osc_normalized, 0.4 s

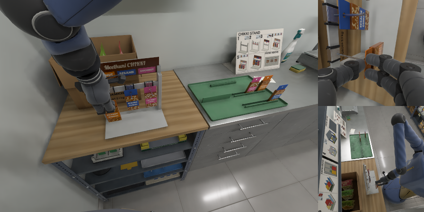R 422 325 207, 34 23 -91, -77 -49 -41, 0, tips 0 -21 177, 15 -1 171, -15 -1 171. Base. Camera 133 25 552, 68 22 -70, 31 -95 0

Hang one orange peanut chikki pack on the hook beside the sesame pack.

[0.071, 0.047, -0.026, 0.000, 0.000, 0.000, 1.00, 0.000, 0.000, 0.000, 0.000, 0.000, 0.000, 0.000, 0.000, 0.000, 0.000, 0.000, 0.000]
